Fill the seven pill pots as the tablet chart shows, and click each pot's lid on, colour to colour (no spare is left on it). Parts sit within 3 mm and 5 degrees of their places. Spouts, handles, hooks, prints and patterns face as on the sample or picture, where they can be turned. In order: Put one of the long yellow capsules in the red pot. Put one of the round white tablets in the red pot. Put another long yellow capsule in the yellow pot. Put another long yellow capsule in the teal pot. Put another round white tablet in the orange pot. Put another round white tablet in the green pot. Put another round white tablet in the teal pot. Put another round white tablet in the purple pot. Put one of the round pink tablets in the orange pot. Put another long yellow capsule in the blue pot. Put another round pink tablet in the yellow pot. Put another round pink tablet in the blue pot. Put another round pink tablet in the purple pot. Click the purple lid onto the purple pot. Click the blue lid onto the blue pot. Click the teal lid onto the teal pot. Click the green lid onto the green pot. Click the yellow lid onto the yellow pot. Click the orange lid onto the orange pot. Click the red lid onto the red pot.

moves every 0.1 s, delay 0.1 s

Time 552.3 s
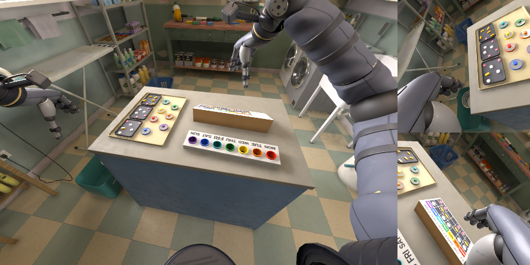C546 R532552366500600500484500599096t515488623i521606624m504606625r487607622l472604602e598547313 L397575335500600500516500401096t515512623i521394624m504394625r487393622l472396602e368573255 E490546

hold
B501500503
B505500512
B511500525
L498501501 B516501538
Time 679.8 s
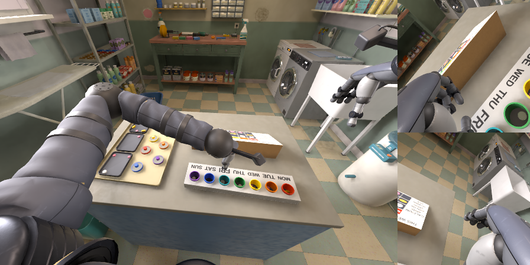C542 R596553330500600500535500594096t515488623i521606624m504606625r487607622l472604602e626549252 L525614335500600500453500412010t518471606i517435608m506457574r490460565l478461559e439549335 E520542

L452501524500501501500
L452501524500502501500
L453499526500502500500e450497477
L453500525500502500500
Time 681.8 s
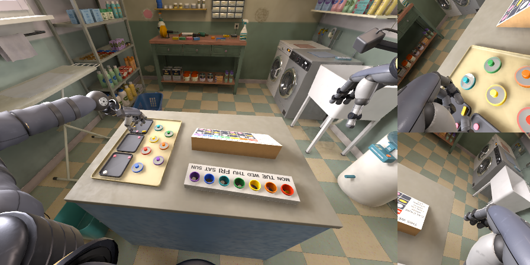C542 R596554330500600500535500594096t515488623i521606624m504606625r487607622l472604602e626549252 L423618389501600500441500419010t518471606i517435608m506457574r490460566l479461560e379554298 E520542

L491535505500501501500e506503509
L498526501
L501514499
hold
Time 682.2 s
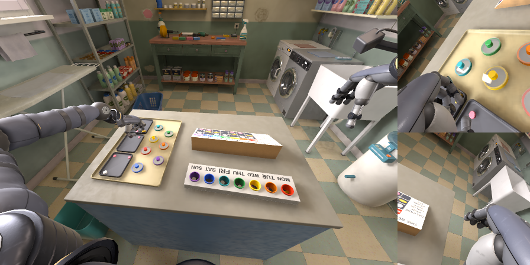C542 R596554330500600500535500594096t515488623i521606624m504606625r487607622l472604602e626549251 L420632391500600500440500420010t518471606i517435608m506457574r490460566l479461560e381556302 E520542

hold
hold
L496503495
L493508491
L494512493
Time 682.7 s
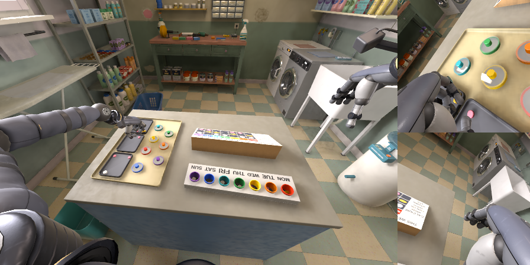C542 R596554330500600500535500594096t515488623i521606624m504606625r487607622l472604602e626549251 L419632390500600500440500420010t518471606i517435608m506457574r490460566l479461560e381556301 E520542

L497512496
L497509496
L496503494
L494501491
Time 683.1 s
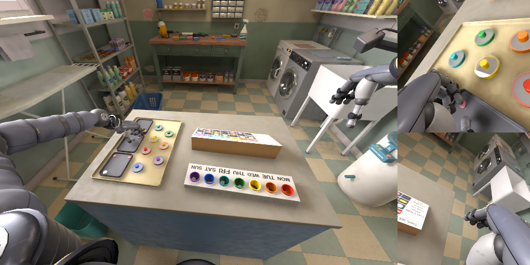C542 R596554330500600500535500594096t515488623i521606624m504606625r487607622l472604602e626549252 L417637387500600500440500420010t518471606i518435607m506457574r490460566l479461560e379557299 E520542

L493501491
L493502492i500499501
L494500492
L497493496500501500500
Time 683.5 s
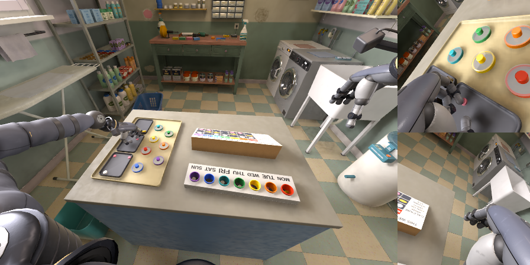C542 R596554330500600500535500594096t515488623i521606624m504606625r487607622l472604602e626549252 L414637384500600500440500420010t518471606i518435607m506457574r490460566l479461560e377557296 E520542

L500486501500502500500
L505487506500504500500
L508492509500505500500
L506497507
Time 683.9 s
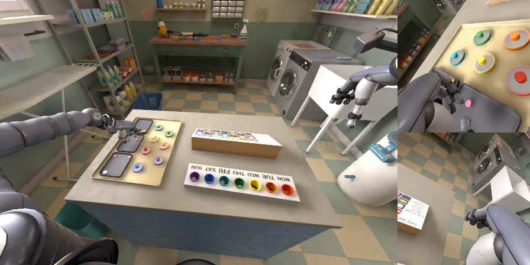C542 R596554330500600500535500594096t515488623i521606624m504606625r487607622l472604602e626549252 L414633384500600500438500422011t518471606i518434608m506457574r490460566l479461560e377557296 E520542

L502499503
hold
hold
hold
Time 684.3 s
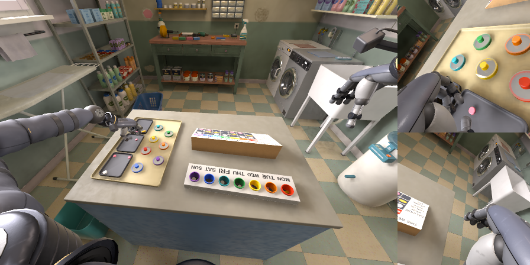C542 R596554330500600500535500594096t515488623i521606624m504606625r487607622l472604602e626549251 L416632386500600500436500424011t518471606i518434608m506457574r490460566l479461560e378557298 E520542

L503507500500497500500
L505514501500494500500
L504516501500495500500
L501514500500497500500
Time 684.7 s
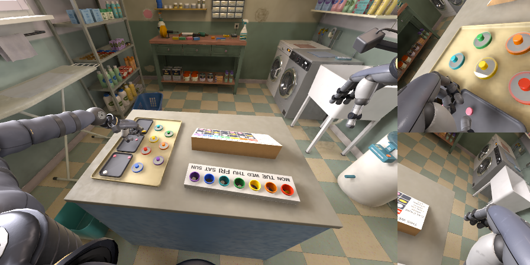C542 R596554330500600500535500594096t515488623i521606624m504606625r487607622l472604602e626549252 L417635386500600500439500421011t518471606i518434608m506457574r490460566l479461560e379557298 E520542

L500508500
hold
L500502500
hold
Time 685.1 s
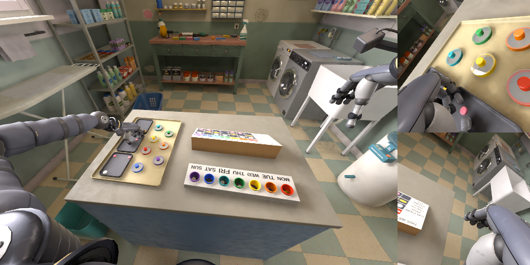C542 R596554330500600500535500594096t515488623i521606624m504606625r487607622l472604602e626549252 L417638387500600500441501419010t518471606i518435607m506457574r490460566l479461560e379558299 E520542

Lt500496500i500503501
Lt500495500i500504500
hold
Li501504500
Lt500498500i501504501
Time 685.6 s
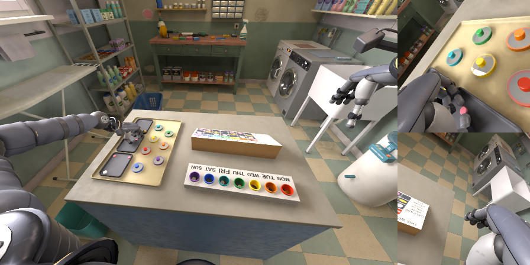C542 R596554330500600500535500594096t515488623i521606624m504606625r487607622l472604602e626549252 L417638387500600500441500419004t518467606i518439607m506457574r490460566l479461560e379558299 E520542

Li500504501
Lt500498500i500502500
Lt500500499
Lt500498498i500502498m500500498r500500497l500500498
Lm500500497
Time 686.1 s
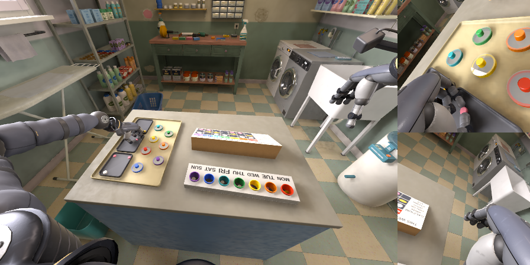C542 R596554330500600500535500594096t515488623i521606624m504606625r487607622l472604602e626549252 L417638387500600500441501419002t518466606i518441607m506457574r490460566l479461560e379558299 E520542

Lt500497499i500503499m500500497r500500497l500500497
Lm500500497r500500497l501500497
Lm500500497r500500497
Lm500500497r500500497l500499498
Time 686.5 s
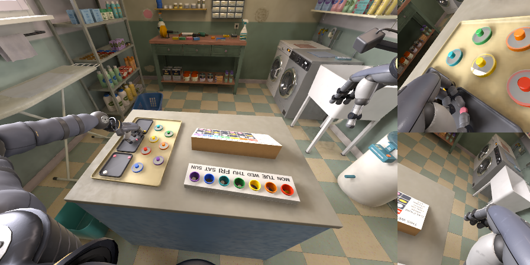C542 R596554330500600500535500594096t515488623i521606624m504606625r487607622l472604602e626549252 L417638387500600500441500419001t518466606i518442607m507457571r490460563l479461557e379558299 E520542

Lm500500497r500499498l500499498
hold
L500498499
L499495499i501504499m500499499r500499499
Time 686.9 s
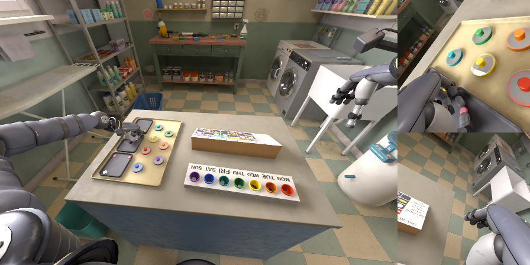C542 R596554330500600500535500594096t515488623i521606624m504606625r487607622l472604602e626549252 L417638386500600500441500419001t518466606i518442607m507457567r490459560l479460554e379558299 E520542

L500491500
L500488500
L501481500t501495498i501504498m500500499r500499498l500499499
L503474498500499500500
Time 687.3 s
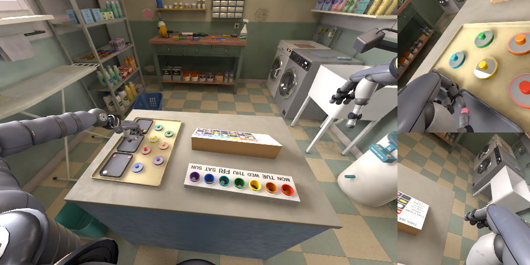C542 R596554330500600500535500594096t515488623i521606624m504606625r487607622l472604602e626549252 L417634386500600500441500419002t517466606i519443607m507456566r490458559l479460554e379557298 E520542

L514471492500497500500i500504498m500499498l500499498
L527474484500495500500m500499498r499499498
L538483478500492500500
L544493475500490500500
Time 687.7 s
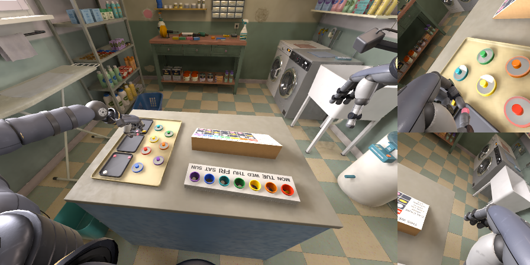C542 R596554330500600500535500594096t515488623i521606624m504606625r487607622l472604602e626549252 L425623382500600500446500416002t518466606i518443607m507455564r490457557l478458552e376555294 E520542

L547499473499489500500
Re499500500 L547500473499488499500e505496509
L547500474500487499500e509495515
L547500474500487500500
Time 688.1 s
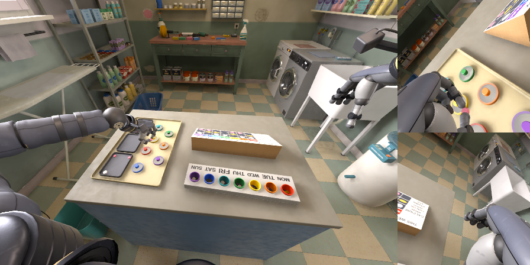C542 R596554330500600500535500594096t515488623i521606624m504606625r487607622l472604602e626549252 L445622370500600500461500408002t518466606i518443607m507455563r490457556l478458551e376555295 E520542

L546501473500486500500
L546500474500486500500
L547499474500486500500e531498536
L547500473500486499500e540498540
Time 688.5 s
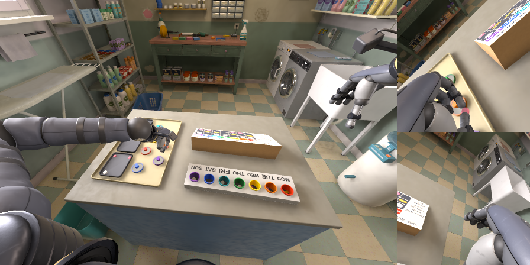C542 R596554330500600500535500594096t515488623i521606624m504606625r487607622l472604602e626549252 L465622358500600500480500402002t518466606i518443607m507455563r490457556l478458551e384554305 E520542

L547500473500486499500e546500541
L546500473499486500500e553503540
L546500472499486500500e559503537
L545500471499487500500e563506531
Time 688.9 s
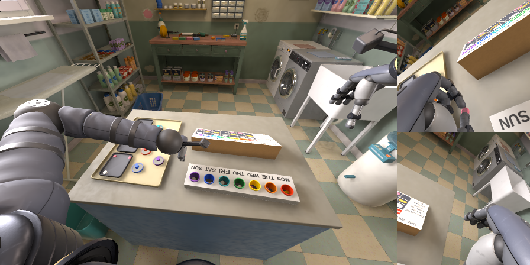C542 R596554330500600500535500594096t515488623i521606624m504606625r487607622l472604602e626549252 L486622346500600500500500400002t518466606i518443607m507455563r490457556l478458551e403554323 E520542

L544500470500488500500e566507525
L542501469500488500500e565509519
L534505468500489500500e559509512
L524511471500491500500e548503507
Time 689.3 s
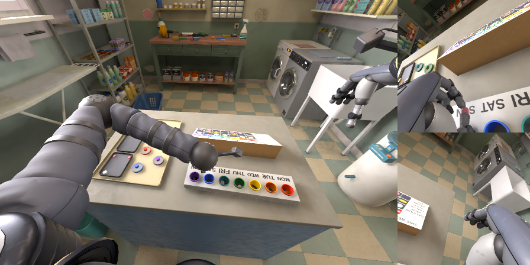C542 R596554330500600500535500594096t515488623i521606624m504606625r487607622l472604602e626549252 L505623331500600500521500402002t518466606i518443607m507455563r490457556l478458551e437558335 E520542

L512516482499494500500e531503502
L504516494499496500500
L500511499
L499504500
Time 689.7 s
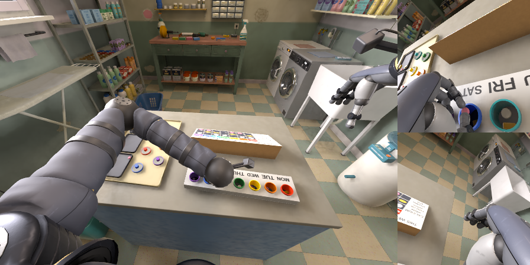C542 R596555330500600500535500594096t515488623i521606624m504606625r487607622l472604602e626549252 L509629326500600500527500404002t518466606i518443607m507455563r490457556l478458551e445560335 E520542

hold
hold
L500499500t500496498
L500498500t500499500i500501500
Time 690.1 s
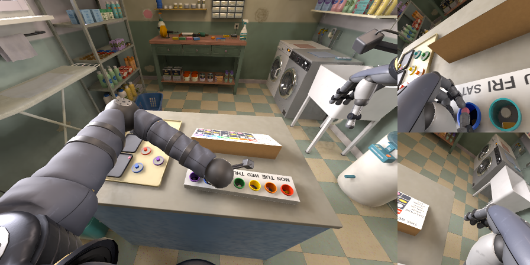C542 R596555330500600500535500594096t515488623i521606624m504606625r487607622l472604602e626549252 L509629326500600500527500404002t518466606i518443607m507455563r490457556l478458551e445561335 E520542

L500498500t500501500i500499500
L499497500t500503501i500498500
L495490502t500504501i499496500
L487483504t500505500i499493500m500501504r500502503l500501502e488479500
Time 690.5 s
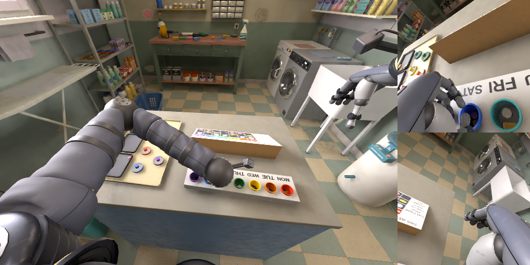C542 R596555330500600500535500594096t515488623i521606624m504606625r487607622l472604602e626549252 L508628326500600500527500404004t518467607i518441608m507455563r490457556l478458551e445560335 E520542

L473486507m500502507r501503504l501503503e473472498
L460492511m500502508r500502506l501502505e455480494
L452497514500501500500m500500506l500501503e444491488
L449499515500502500500m500500504r500500503l500500502e438493482
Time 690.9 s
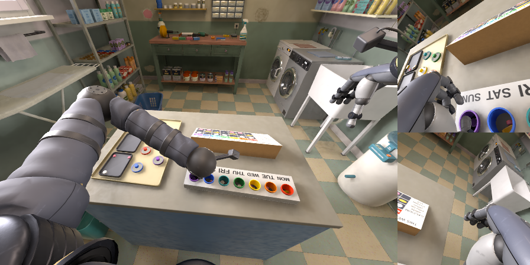C542 R596554330500600500535500594096t515488623i521606624m504606625r487607622l472604602e626549252 L495622330500600500527500404010t518471606i518435608m507457571r490460561l479461555e433551334 E520542

L449500515500503500500r500500502l500500502e435499475
L450500515r500500502e434505468
L449500514500502501500r500500502e438503462
L449500514500503501500r500500502l501500502e443504456
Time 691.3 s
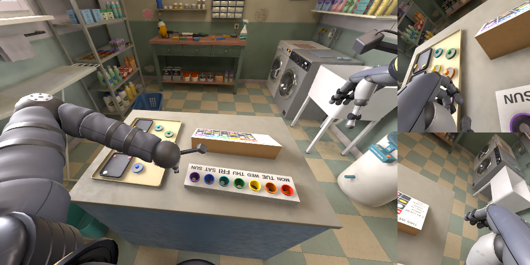C542 R596554330500600500535500594096t515488623i521606624m504606625r487607622l472604602e626549252 L473623337500600500523500403010t518471606i517435608m507457573r490460564l478461558e406550324 E520542

L450499515501503500500m500499501r500500502e447503451
L449501515501502500500
L449500515500502500500
L449500515500503500500
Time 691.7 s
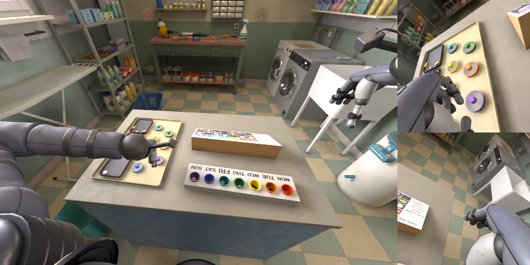C542 R596554330500600500535500594096t515488623i521606624m504606625r487607622l472604602e626549252 L449623345500600500519500402011t518471606i517435608m507456574r490460566l479461559e378554297 E520542

L450499515501503500500
L450500515500503500500
L449500515500502500500
L449500515500502500500e490509463
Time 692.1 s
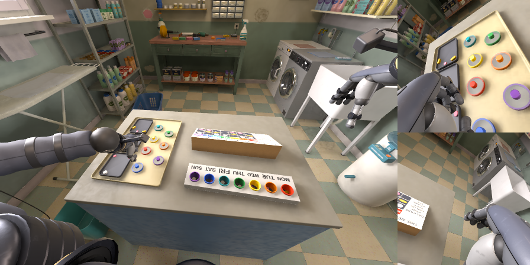C542 R596554330500600500535500594096t515488623i521606624m504606625r487607622l472604602e626549252 L430623351501600500515499401011t518471606i517435608m507456574r490460566l479461559e370557281 E520542

L450500515501503501500e493509469
L451502514e496508476
L455508513500502500500
L462515511500502500500
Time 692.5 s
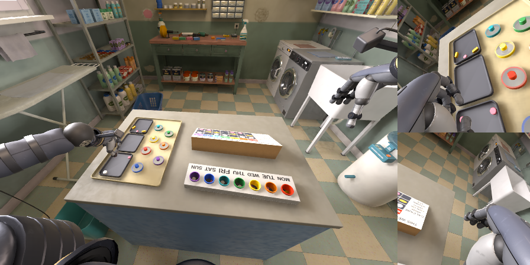C542 R596554330500600500535500594096t515488623i521606624m504606625r487607622l472604602e626549252 L408623357500600500512500401011t518471606i517435608m507456574r490460566l479461559e366560267 E520542

L477520507
L492521502
L499514500500501500500
hold
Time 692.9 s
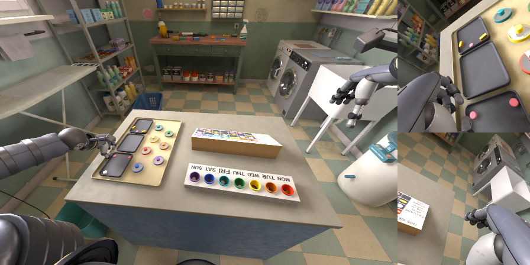C542 R596554330500600500535500594096t515488623i521606624m504606625r487607622l472604602e626549252 L400632359500600500510500400011t518471606i517435608m507456574r490460566l479461559e366560266 E520542

hold
hold
hold
L501503494
L502507488
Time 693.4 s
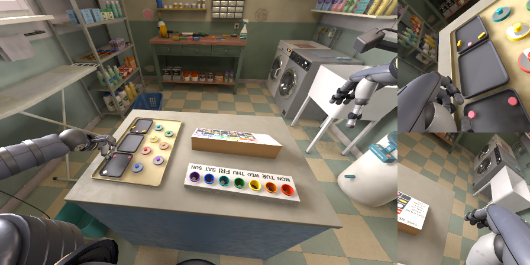C542 R596554330500600500535500594096t515488623i521606624m504606625r487607622l472604602e626549252 L400632359500600500509500400011t518471606i517435608m507456574r490460566l479461559e366560266 E520542

L501511489
L500513494
L501510494
L502503491
